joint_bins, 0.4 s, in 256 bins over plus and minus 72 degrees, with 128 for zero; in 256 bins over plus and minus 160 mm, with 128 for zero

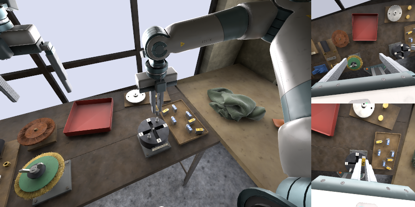R joints 108 36 -103 123 -79 80 -98, 490 -136 974, 0 0 -100, 5 -100 0, 13. L joints 110 42 -83 111 -68 103 -107, 519 199 1123, 0 0 -100, 0 -100 0, 128. Torso joints 661. Base. Camera 133 -23 1388, 67 -20 -72, -29 -96 0

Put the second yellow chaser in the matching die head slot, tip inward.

123 125 127 130 121 125 131 1 128 128 128 128 128 128 128 255 128 128 128 128
